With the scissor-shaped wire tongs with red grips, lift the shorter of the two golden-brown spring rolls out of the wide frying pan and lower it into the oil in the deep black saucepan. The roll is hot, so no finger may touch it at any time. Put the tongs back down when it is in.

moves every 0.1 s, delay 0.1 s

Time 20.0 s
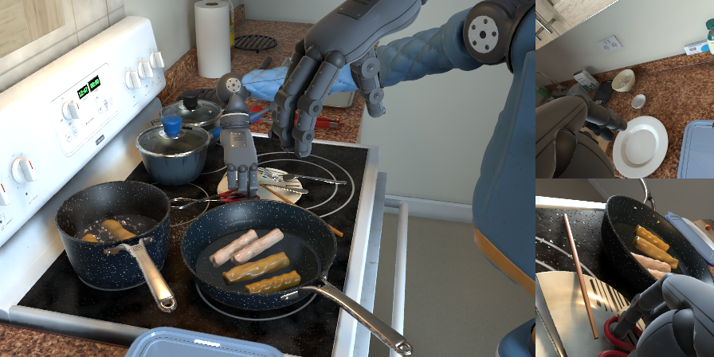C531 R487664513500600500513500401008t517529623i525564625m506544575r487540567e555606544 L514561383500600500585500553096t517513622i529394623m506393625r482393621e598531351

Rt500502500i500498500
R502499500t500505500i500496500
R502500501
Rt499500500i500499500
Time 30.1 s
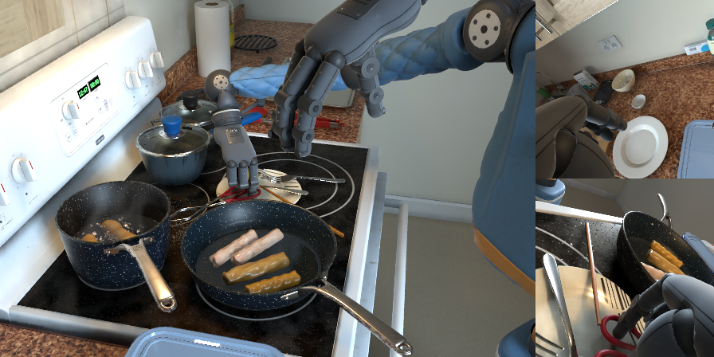C531 R486662514500600500535500406009t517528624i525565626m506544575r487541566e548604540 L514561383500600500585500553096t517513622i529394623m506393625r482393621e598531351

hold
hold
hold
hold
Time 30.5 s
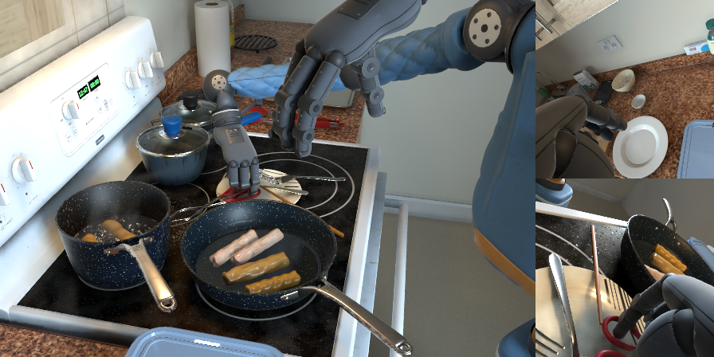C531 R486662515500600500536500407009t517528624i525565625m506544575r487541566e548604540 L514561383500600500585500553096t517513622i529394623m506393625r482393621e598531351

hold
hold
hold
R502499499500499501500t500498500i500502500
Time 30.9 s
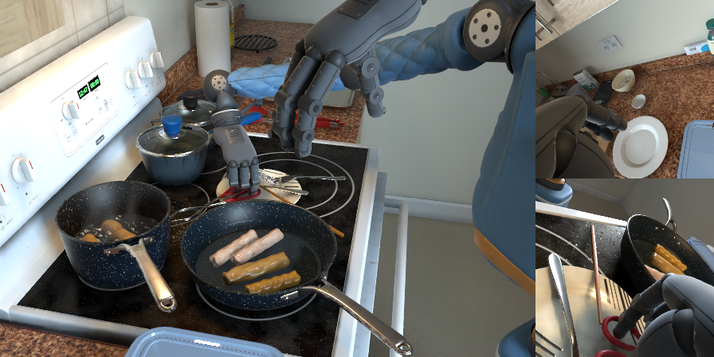C531 R486662514500600500536500407009t517528624i525565625m506544575r487541566e548604540 L514561383500600500585500553096t517513622i529394623m506393625r482393621e598531351

Rt500493500i501507500
R502499499500498500500t500487500i501512501
R501499499t500484500i501516501
R501498499501498500500t500486500i501514500
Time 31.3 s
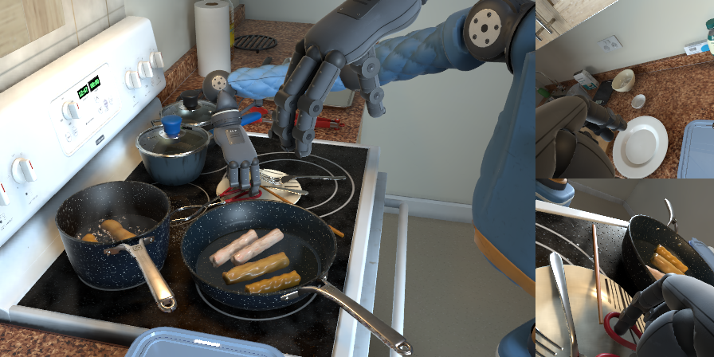C531 R486662514500600500538500408019t517522624i526571625m506544575r487541566e548604540 L514561383500600500585500553096t517513622i529394623m506393625r482393621e598531351

R501498498
R501498498500498500500
hold
R502499499500498500500
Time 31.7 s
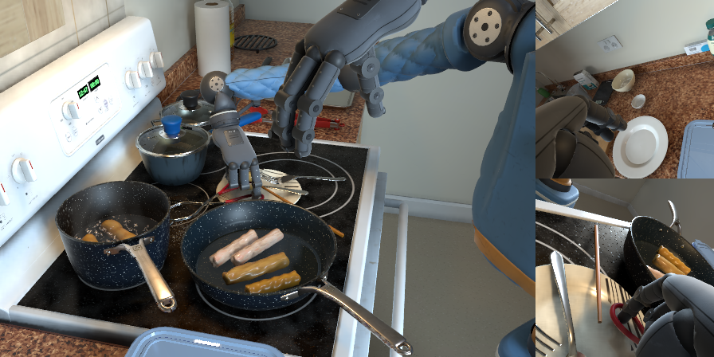C531 R486662514500600500540500408039t517509624i527584625m506544575r487541566e547604538 L514561383500600500585500553096t517513622i529394623m506393625r482393621e598531351

R502500499
R501499499500499500500
R501498499500498501500
R501498498500498501500
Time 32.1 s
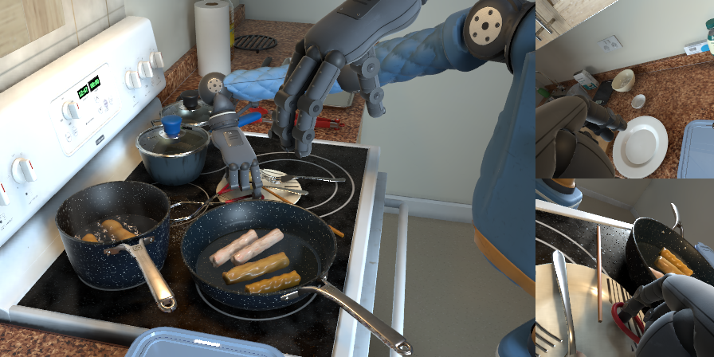C531 R486662514500600500543500410040t517508624i527585625m506544575r487541566e546604538 L514561383500600500585500553096t517513622i529394623m506393625r482393621e598531351

hold
R502499499500499500500
R502499500
hold
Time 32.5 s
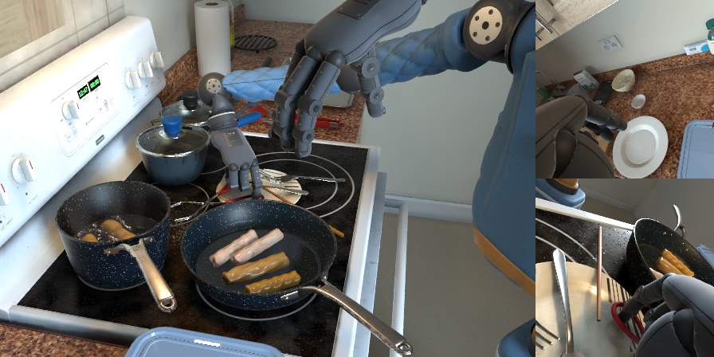C531 R485663513500600500545500411040t517508624i527585625m506544575r487541566e545604537 L514561383500600500585500553096t517513622i529394623m506393625r482393621e598531351

hold
hold
hold
hold
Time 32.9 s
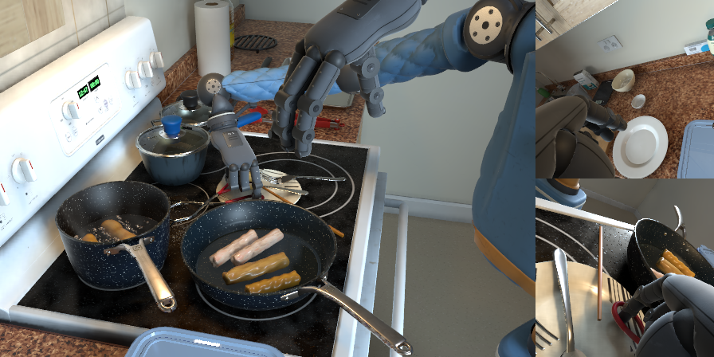C531 R485663513500600500545500411040t517508624i527585625m506544575r487541566e545604537 L514561383500600500585500553096t517513622i529394623m506393625r482393621e598531351

hold
hold
hold
hold
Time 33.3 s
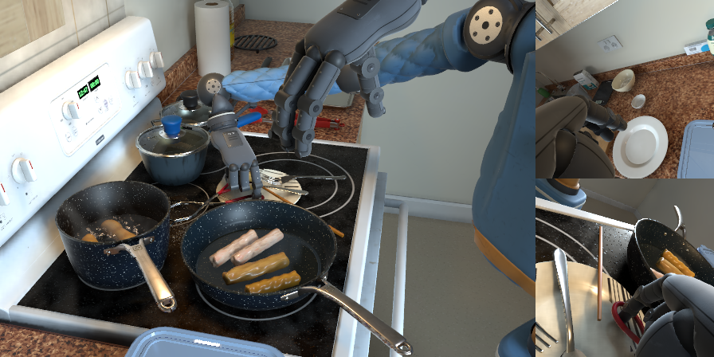C531 R485663513500600500545500411040t517508624i527585625m506544575r487541566e545604537 L514561383500600500585500553096t517513622i529394623m506393625r482393621e598531351

hold
hold
R502500500t500502500i500498500
R501502500t500506500i499494500m500500499r500500499
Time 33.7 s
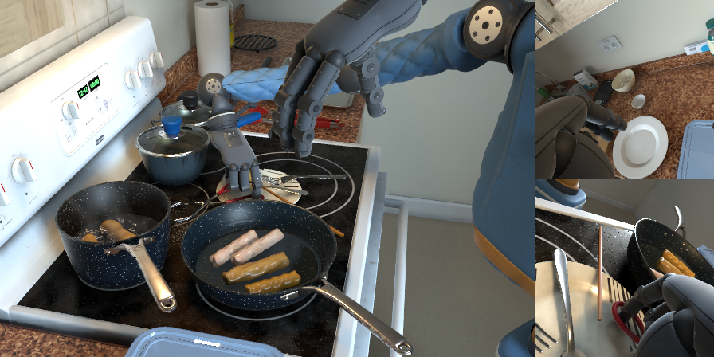C531 R485663513500600500545500411040t517508624i527585625m506544575r487541566e545604537 L514561383500600500585500553096t517513622i529394623m506393625r482393621e598531351

Rt500502500i500497500m500500501r500500501
R502499499t500499500i500501500r500500501
Rt500498500i500502500m500500501
hold
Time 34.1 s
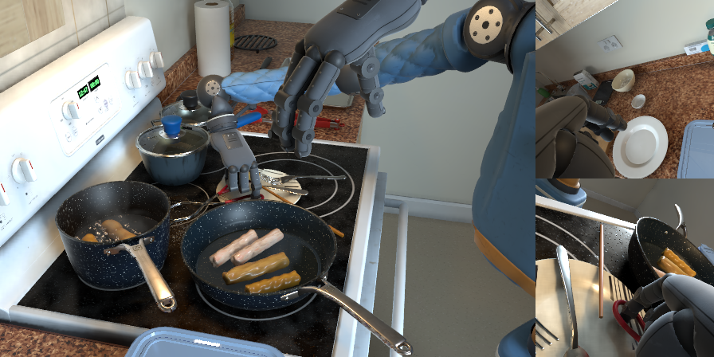C531 R485664513500600500545500411035t517511624i527582625m506544575r487541567e545605536 L514561383500600500585500553096t517513622i529394623m506393625r482393621e598531351

hold
R502499500
hold
hold
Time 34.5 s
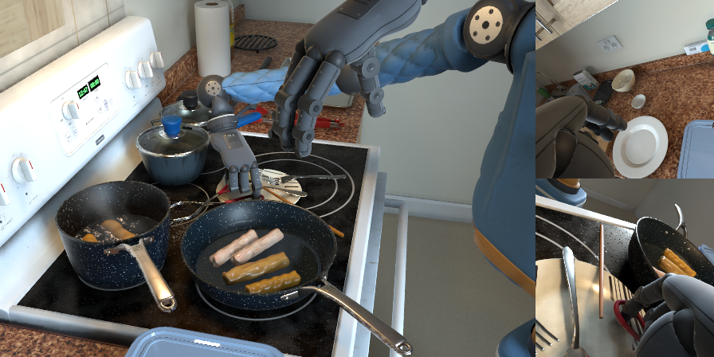C531 R485664513500600500545500411037t517510624i527583625m506544575r487541567e545605536 L514561383500600500585500553096t517513622i529394623m506393625r482393621e598531351

hold
Ri500499500
R502501500t501503500i500497500m500500499
R502503500t501508500i500492500m500500497r500500498
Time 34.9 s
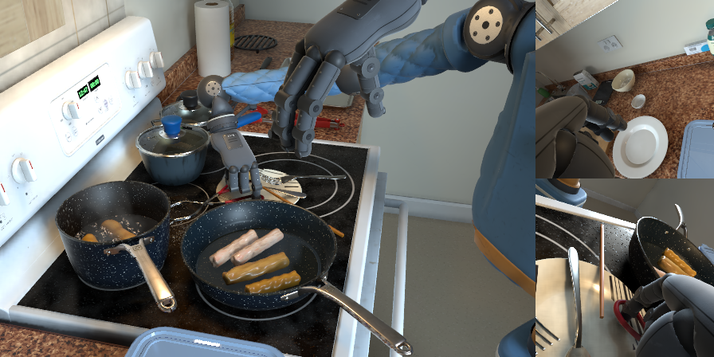C531 R485664513500600500545500411037t517509624i527583625m506544575r487541567e545605536 L514561383500600500585500553096t517513622i529394623m506393625r482393621e598531351

Rt501513499i499487499r500500497
R501499499t500509499i499491499m500500497
Rt500507499i500493499m500500497r500500497
R502499500m500500497r500500497
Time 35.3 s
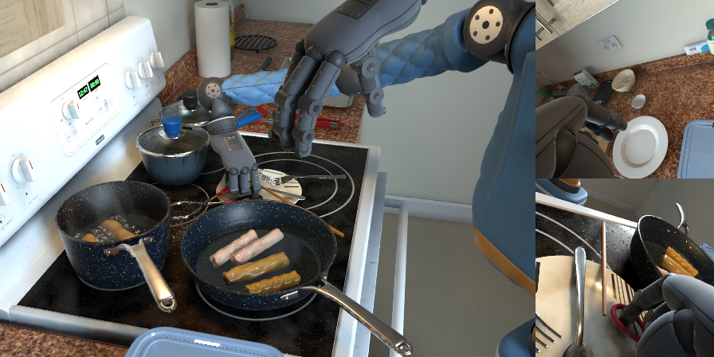C531 R485665513500600500545500411021t517520623i526572624m506544572r487541564e545605536 L514561383500600500585500553096t517513622i529394623m506393625r482393621e598531351

Rt500502500i500498500m500500497r500500497
Rt500500501i500500501m500500497r500500497
Rt500495500i501508500r500501499
Rt499492500i501511500
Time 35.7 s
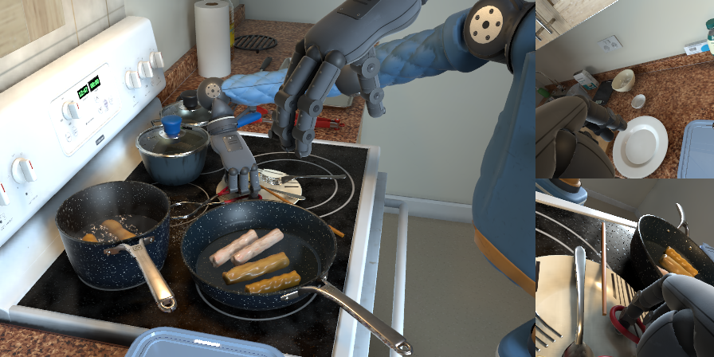C531 R485665513500600500545500411018t517522623i526570624m506544568r487541561e545605536 L514561383500600500585500553096t517513622i529394623m506393625r482393621e598531351

Rt499489499i501509499
Rt499492499i501510499
Rt499495498i501510498
Rt500502500i501510499
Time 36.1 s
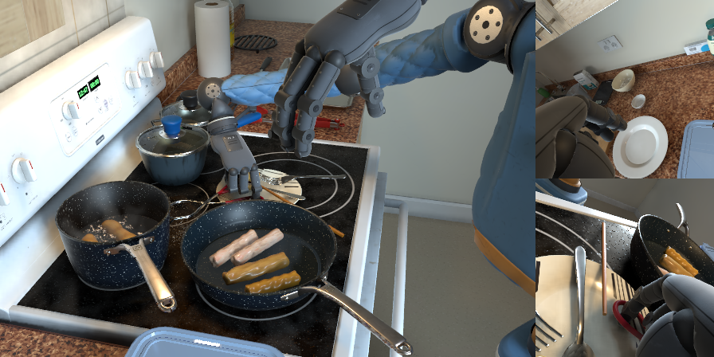C531 R485665513500600500545500411034t516512623i527581624m506544567r487542561e545605536 L514561383500600500585500553096t517513622i529394623m506393625r482393621e598531351

Rt501508501i500505500
Rt502515502i500497502
Rt503519500i499492502
Rt503518498i499492501
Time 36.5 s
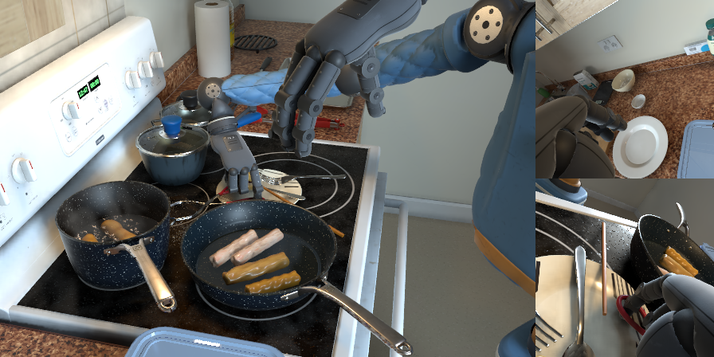C531 R485665514500600500545500411033t517517623i527589624m506544567r487542561e545605536 L514561383500600500585500553096t517513622i529394623m506393625r482393621e598531351

Rt501508498
Ri499495499
hold
Rt500501499i499496498
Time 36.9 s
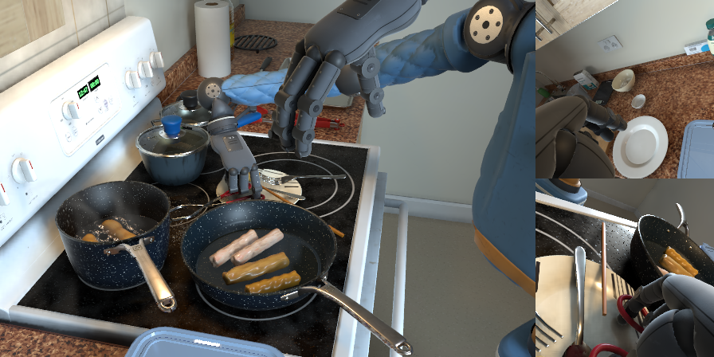C531 R485665513500600500545500411015t519531622i527582624m506544567r487542561e545605536 L514561383500600500585500553096t517513622i529394623m506393625r482393621e598531351

Rt498484501i500499499
Rt496476500i500502500
Rt497477500i501506501
Rt498483499
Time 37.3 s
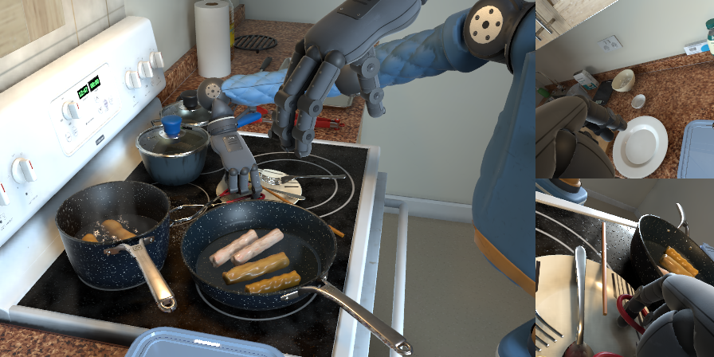C531 R485665513500600500545500411026t517519622i527579623m506544567r487542561e545605536 L514561383500600500585500553096t517513622i529394623m506393625r482393621e598531351

Rt499490499i500502501
Rt500497500i500499501
Rt500501500
Ri500497500
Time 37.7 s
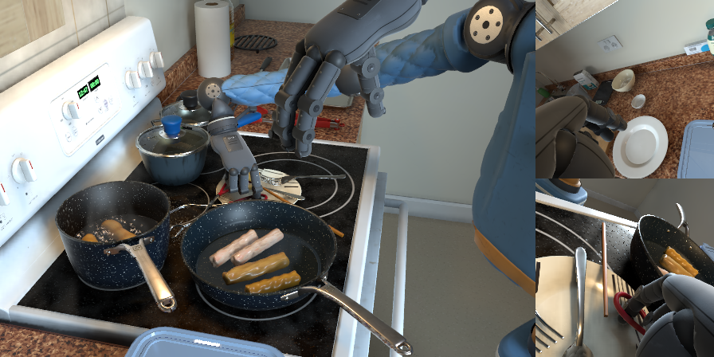C531 R485665513500600500545500411042t515505622i527583624m506544567r487542561e545605536 L514561383500600500585500553096t517513622i529394623m506393625r482393621e598531351

Rt499500500i500496499
Ri500495499
Rt500499500i500497499
Ri500501500
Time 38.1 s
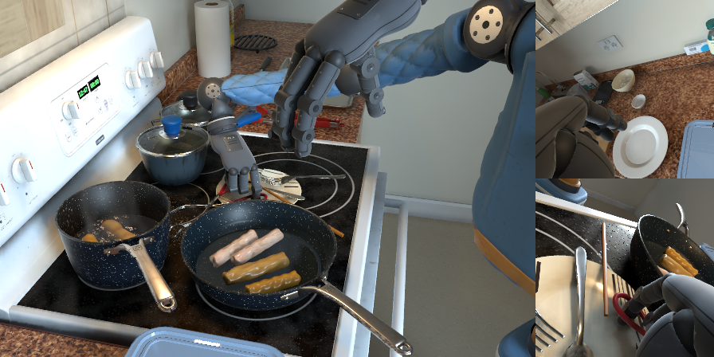C531 R485665513500600500545500411039t515506622i527579624m506544567r487542561e545605536 L514561383500600500585500553096t517513622i529394623m506393625r482393621e598531351

Ri500503501
Rt502503502i500498501m500500508r500499506
R502498499500501500500t501505502i499495501
R502499499500502500500
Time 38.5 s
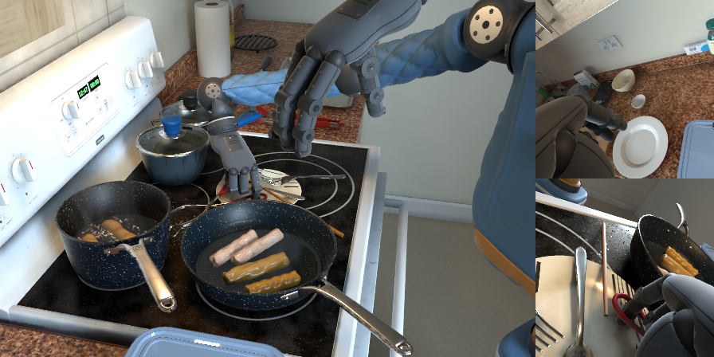C531 R485665513500600500545500411038t516507623i526579625m506543572r487541564e545605536 L514561383500600500585500553096t517513622i529394623m506393625r482393621e598531351

R502499500500503500500i500495500
R501499500500503500500t500503500i499495500
R501499500500502501500i500495500
R502499500500502501500t501504500i500495500
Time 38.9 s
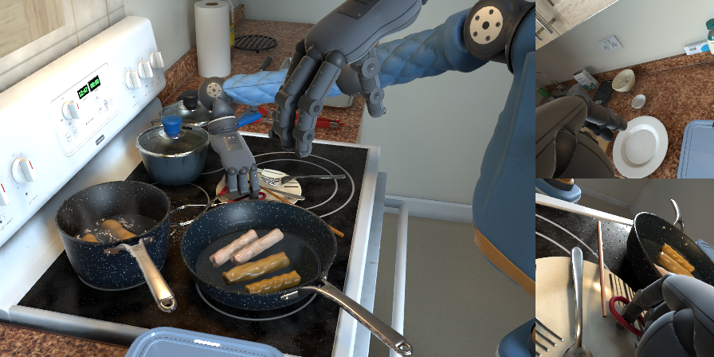C531 R485665513500600500541500409031t516511624i526574625m506544575r487541566e545605536 L514561383500600500585500553096t517513622i529394623m506393625r482393621e598531351

R502499500500503500500t500505500i499495500
R502499500500503500500t500505500i499494500
R502499500500502500500t500505500i499495500
R502500500501502500500t500505500i499494500
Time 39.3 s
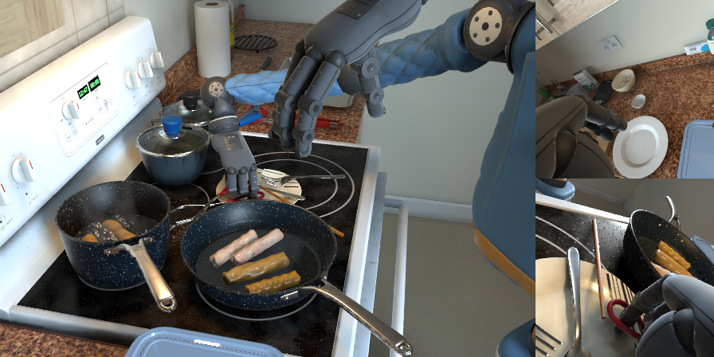C531 R485665513500600499538499407023t517516624i525569625m506544575r487541566e546606537 L514561383500600500585500553096t517513622i529394623m506393625r482393621e598531351

R502500500501503500500t500505500i499494500
R502500501500503501500t500505500i499493500
R501500501500502501500t500505500i499492499
R501500501500502500500t500505500i499492499
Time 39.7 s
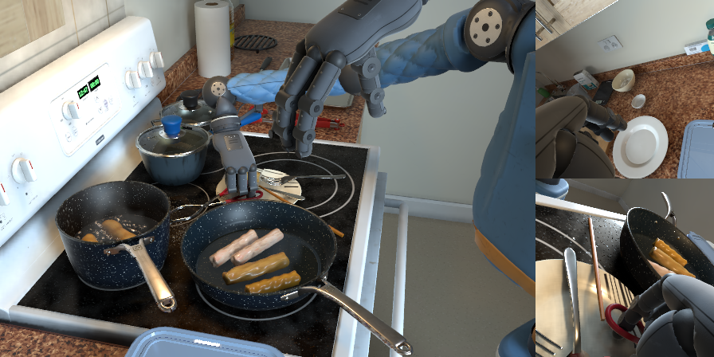C531 R485665513500600499534500406015t517522624i525563626m506544575r487541566e547606538 L514561383500600500585500553096t517513622i529394623m506393625r482393621e598531351

R501500500500503500500t500505500i499493499
R502500500t500505500i500500499
R503500499500502500500t500506500i500502500
R503500499500503500500t500506500
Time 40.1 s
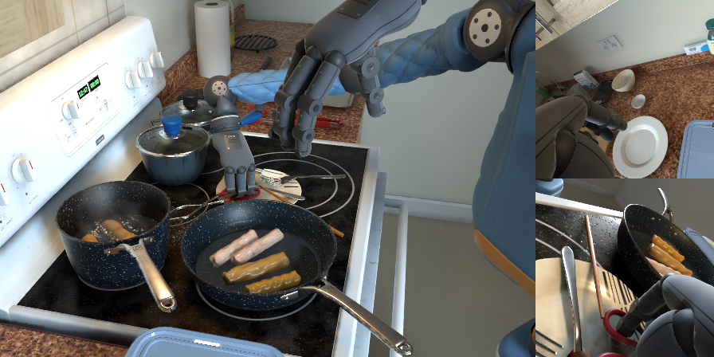C531 R485665514500600500531500405008t516526624i524557624m506544575r487541566e548606539 L514561383500600500585500553096t517513622i529394623m506393625r482393621e598531351

Rt501507500
Rt501508499
Rt501508499
Rt500507500
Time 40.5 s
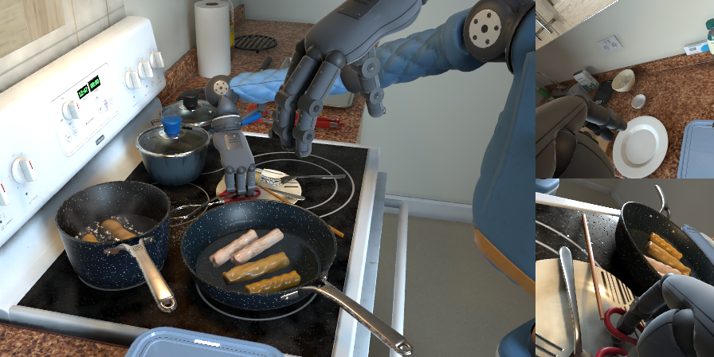C531 R485665514500600500528500404003t517532624i525559625m506544575r487541566e549606540 L514561383500600500585500553096t517513622i529394623m506393625r482393621e598531351

R502500499t500505500
Rt500505500
Rt500507499
Rt501506498i500495498m500500499
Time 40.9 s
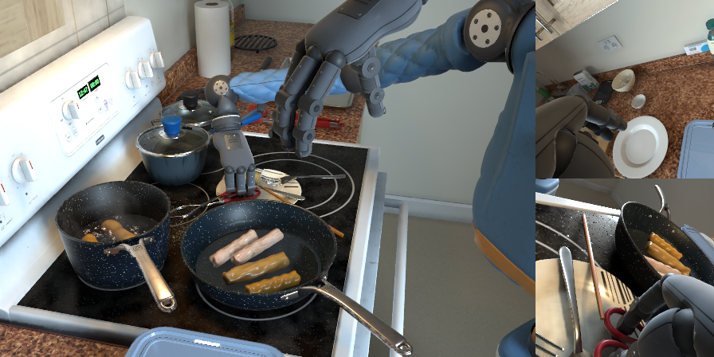C531 R485665514500600500528500404000t517537624i525559625m506544575r487541566e549606539 L514561383500600500585500553096t517513622i529394623m506393625r482393621e598531351

R502500499t501511496i499488496m500500497r500500498
R501495498t502516493i498483493r500500497
R500488497t502515494i499486494m500500497
R500480498m500500497r500500497
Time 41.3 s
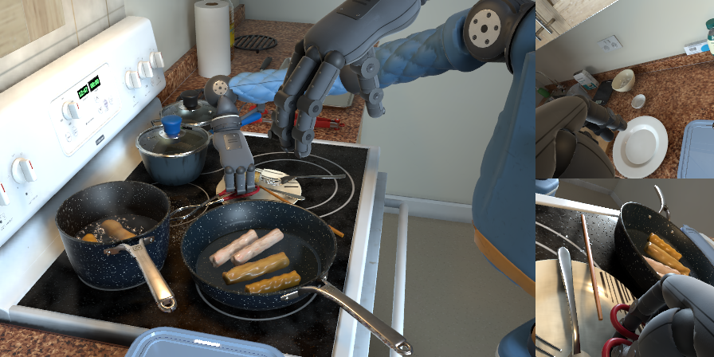C531 R485664513500600500529500404000t516543622i524553623m506544572r487541564e549606539 L514561383500600500585500553096t517513622i529394623m506393625r482393621e598531351

R501477499m500500497r500500497
R501477499m500500497
R501478499m500500497r500500497
R501486499m500500497
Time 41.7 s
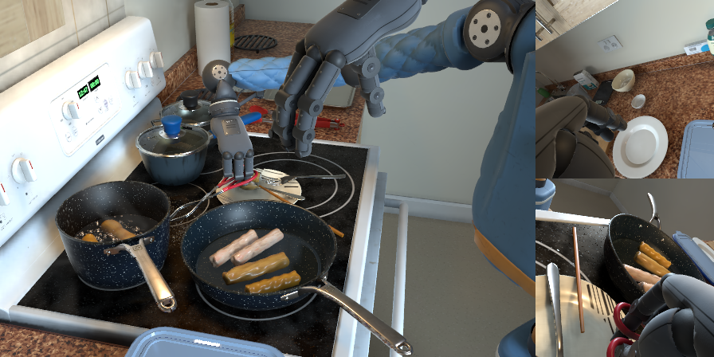C531 R484655513500600500529500404000t516544622i524552623m506544569r487541561e548603541 L514561383500600500585500553096t517513622i529394623m506393625r482393621e598531351

R502494500m500500497r500501497
Rt503513495m500500497
Rr500501498
Rm500501498r500501499
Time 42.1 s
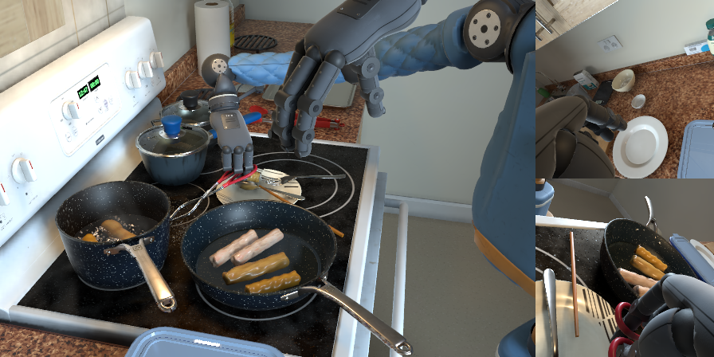C531 R484653513500600500529500404000t516544622i524552623m506544565r487542558e548601542 L514561383500600500585500553096t517513622i529394623m506393625r482393621e598531351

R502495500r500501499e498496498 L502495500e499496502
R502488500e499492497 L503488500e500488503
R502480499e499488495 L503481500e501482503
R503476499i499490496e499485495 L503476499e501479504
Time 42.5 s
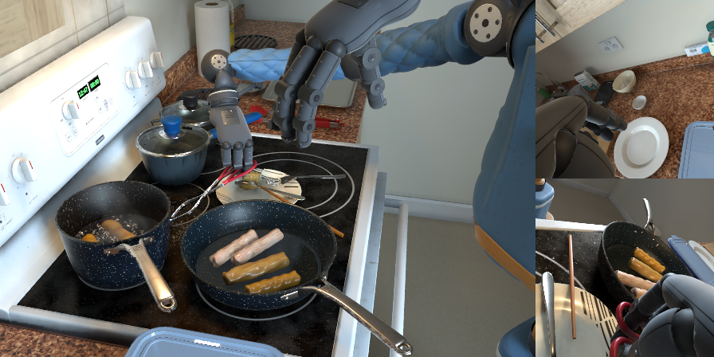C531 R484650513500600500529500404000t516544622i524553623m506545563r486543557e548599542 L514558384500600500585500553096t517513622i529394623m506393625r482393621e599528352

R502472499e499482496 L502472499e501477506
R502474499e498482496 L502475500e500478506
R502478500i499488495e498483496 L502479500e500480504
R502480500e499483496 L502480500e500481503
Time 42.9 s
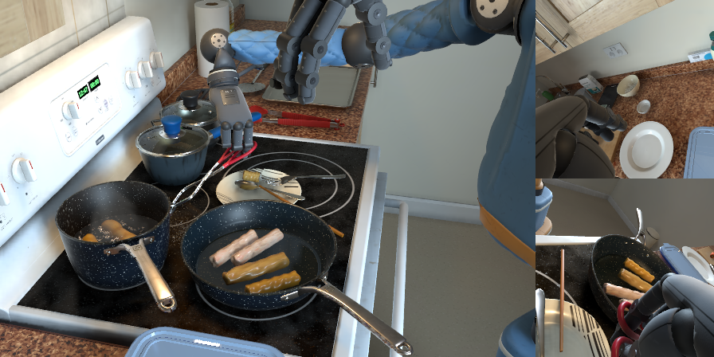C531 R484639513500600500529500404000t516544622i524553623m506545563r486543557e548592541 L514546384500600500585500553096t517513622i529394623m506393625r482393621e600518353

R502478499t503513494i499489495e498482496 L502479499e500481503
R502478499e498482496 L502479499e499481503
R502478500e498482496 L502480499e499481503
R502478500e498482496 L502479500e499480503
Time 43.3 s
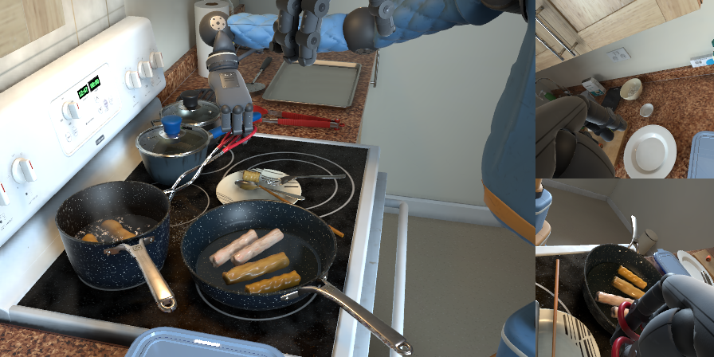C531 R484630513500600500529500404000t515544621i524553623m506545563r486543557e548584540 L514538383500600500585500553096t517513622i529394623m506393625r482393621e600509353

R502477500e498481496 L502478500e500479503
R502480500e498482496 L502480499e499480502
R502486499e498485495 L502486499e499484500
R502492499e498493495 L502493499e499492500
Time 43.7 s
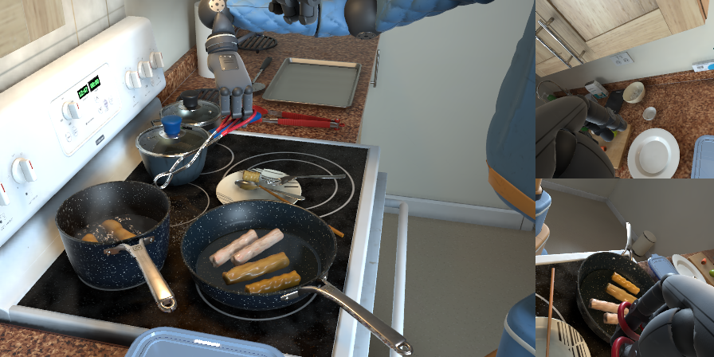C531 R484621513500600500529500404000t515544621i524553623m506545563r486543557e548575539 L514529383500600500585500553096t517513622i529394623m506393625r482393621e600499354

hold
Ri499490496
hold
hold
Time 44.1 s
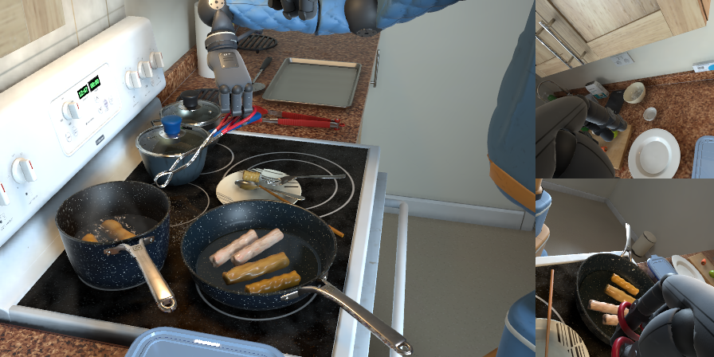C531 R484621513500600500529500404000t515545621i524553623m506545563r486543557e548574538 L514529383500600500585500553096t517513622i529394623m506393625r482393621e600497353

R505486493500502500500t503513494
R507476486501506500500
R509473480501511498500
R511475475501515495500
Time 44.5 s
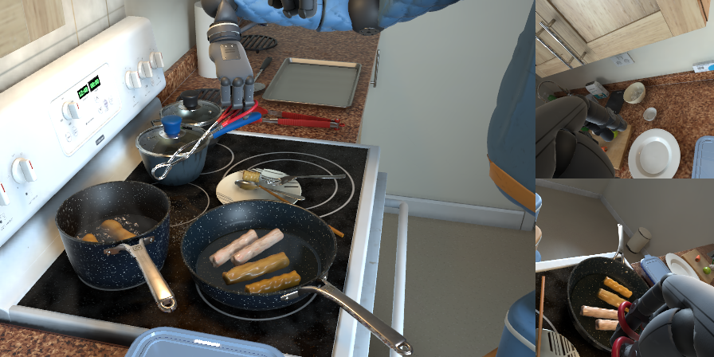C531 R486614509501600501522501402000t515545621i524553623m506545563r486543557e550574539 L514528383500600500585500553096t517513622i529394623m506393625r482393621e601497354

R512479472501519493500
R512483470501522492500t503513495
R512485469501523491500
R513485469500523490500
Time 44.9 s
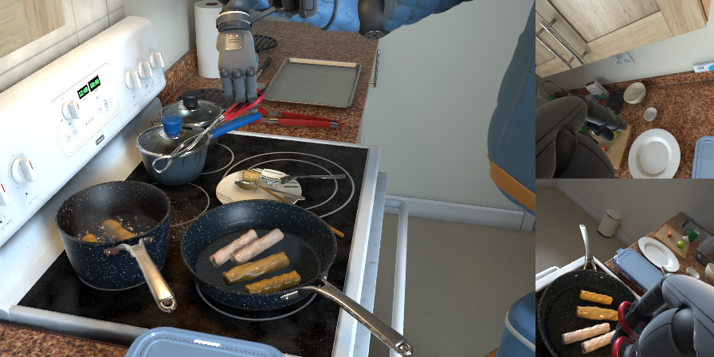C531 R490606496512599502492503400000t515545621i524553623m506545563r486543557e553576541 L514528383500600500585500553096t517513622i529394623m506393625r482393621e600497354

R513484469499524490500
R512484469498524491500
R513485470497524491500
R513485470496524491500
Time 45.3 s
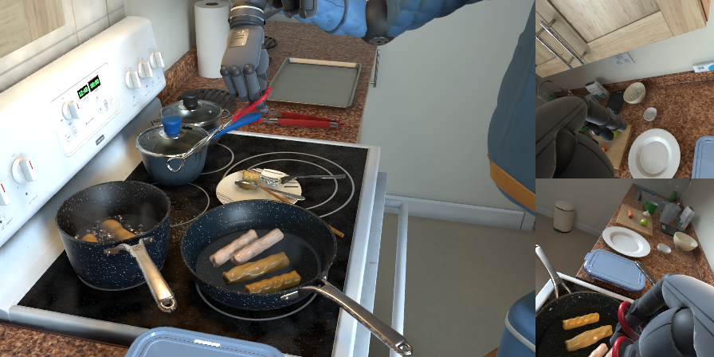C531 R496600482526596493457505410000t515545621i524553623m506545563r486543557e555579540 L514528383500600500585500553096t517513622i529394623m506393625r482393621e600497354

R510486470495523491500t504514494
R506488471494523491500
R502491472493523491500
R499493473492522491500
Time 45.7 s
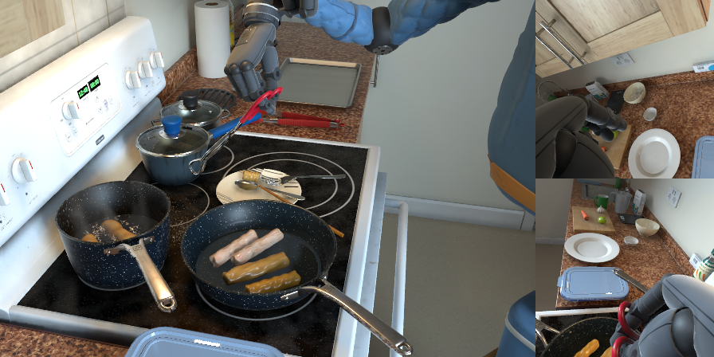C531 R499595468533591475429507430000t515545621i524553623m506545563r486543557e557583538 L514528383500600500585500553096t517513622i529394623m506393625r482393621e600497354

R496495474491522491500e501516483
R496495474490522492500
R496495474489522493500
R496496474489522494500
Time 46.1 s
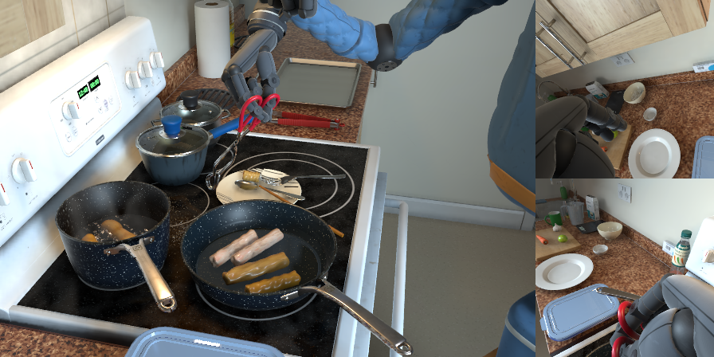C531 R497593456532581451410510457000t515545621i524553623m506545563r486543557e558589531 L514528383500600500585500553096t517513622i529394623m506393625r482393621e600497354

R497496474488522495500
R497496473488522496500
R497497473488522497500
R497496474488522498500
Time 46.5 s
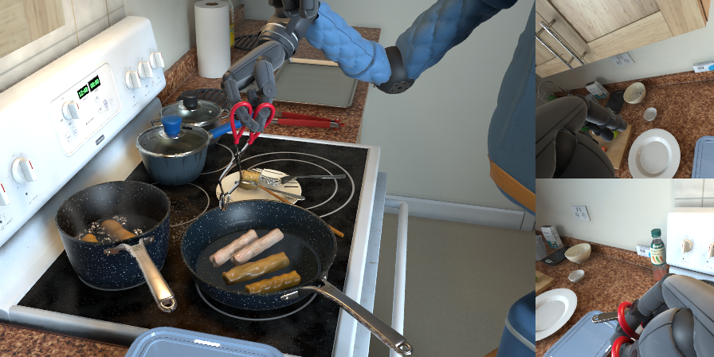C531 R494591445520570431402512483000t515545621i524553623m506545563r486543557e562598522 L514528383500600500585500553096t517513622i529394623m506393625r482393621e600497354

R500498476488522499500
R502499480488523500500
R505501487490523501500
R507503494492524502500
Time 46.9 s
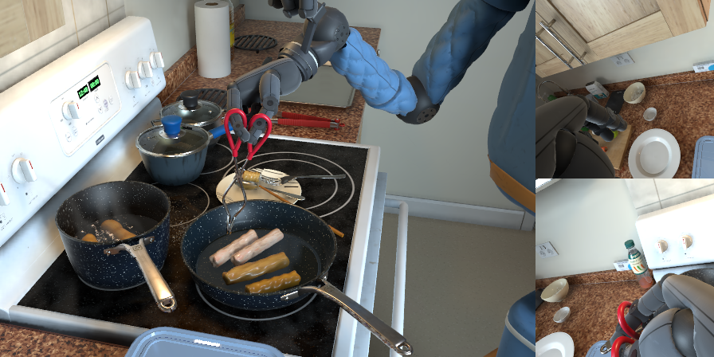C531 R492591433491553416403514519000t515545621i524553623m506545563r486543557e571608508 L514528383500600500585500553096t517513622i529394623m506393625r482393621e600497354

R509506501493525503500e537514475
R511507505494525503500e535509486
R512508506495524503500e532506487
R511508505495524504500e529505485
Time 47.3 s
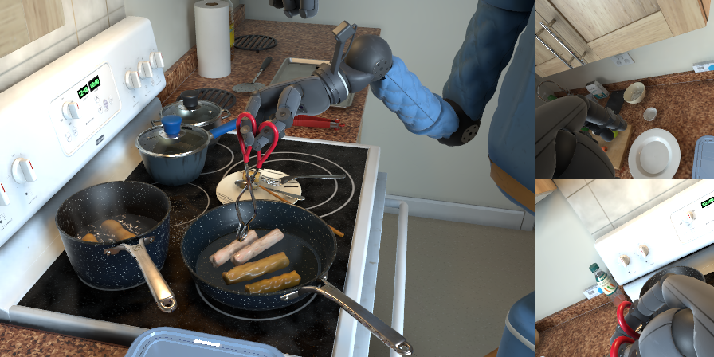C531 R494593434457543420416515553000t515545621i524553623m506545563r486543557e587614497 L514528383500600500585500553096t517513622i529394623m506393625r482393621e600497354

R511508504495525505500i499490496e525503484
R511507504496524505500t504514494e520501483
R510506503497522505500e511500486
R508506503497520504500e502500491
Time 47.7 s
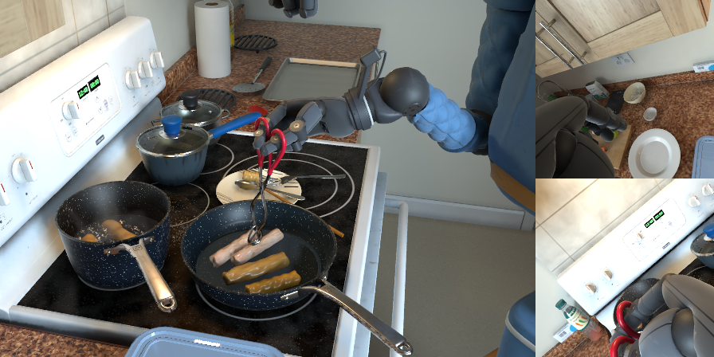C531 R498597437429533438439515578000t515546621i524554624m506545563r486543557e599616491 L514528383500600500585500553096t517513622i529394623m506393625r482393621e600497354

R507504503497517504500e497500493
R506503503498514504500e494500495
R504502502499510503500e494500496
R503501501500507502500e494500496
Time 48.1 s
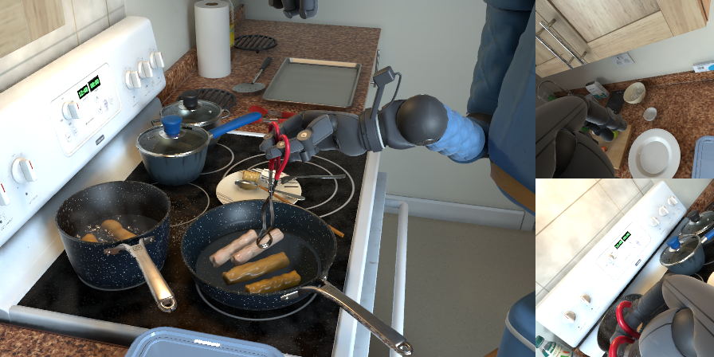C531 R500599438414526457459515590000t515546621i524554624m506545563r486543557e600616488 L514528383500600500585500553096t517513622i529394623m506393625r482393621e600497354

R503500501500504501500
hold
hold
Rt500490502i501504500
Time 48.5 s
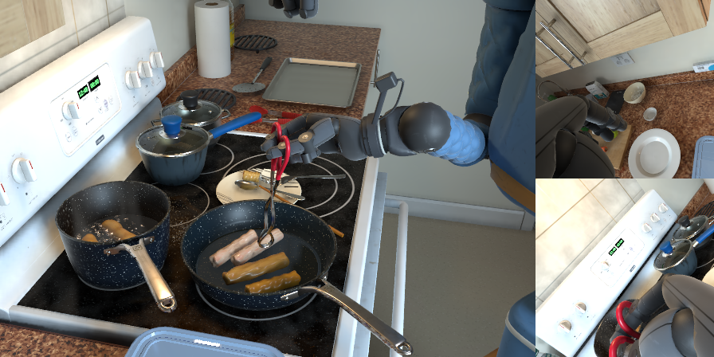C531 R500599439411525461464515592000t515546621i524554624m506545563r486543557e598616487 L514528383500600500585500553096t517513622i529394623m506393625r482393621e600497354

hold
Rt498485503
Rt497485502i500504500
Rt497485502i500504500
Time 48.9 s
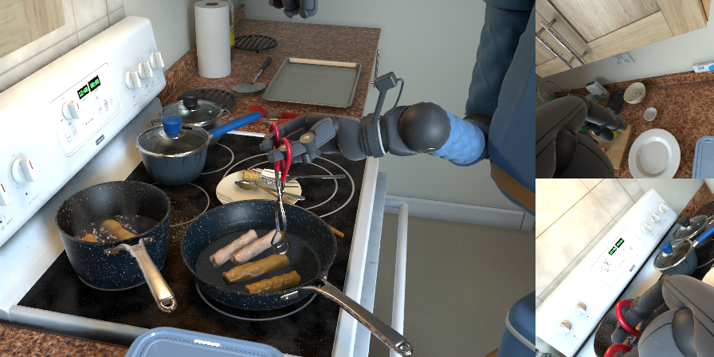C531 R500599439412525461463515592000t514536623i524557624m506545563r486543557e599616487 L514528383500600500585500553096t517513622i529394623m506393625r482393621e600497354

Rt497485501
Rt498485500i500504500
Rt498485500i500504500
hold
